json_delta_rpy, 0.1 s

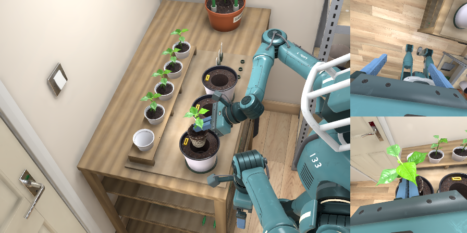R 489 -96 1064, 83 14 -54, 17 -99 0, 5. L 279 178 1125, 0 0 -100, -1 -100 0, 110. Base. Camera 227 649 2111, 26 -57 -78, -95 -29 -11

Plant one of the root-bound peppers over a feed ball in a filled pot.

{"right": {"position": {"x": 0.1, "y": -0.5, "z": -2.2}, "grip": 0.06}}
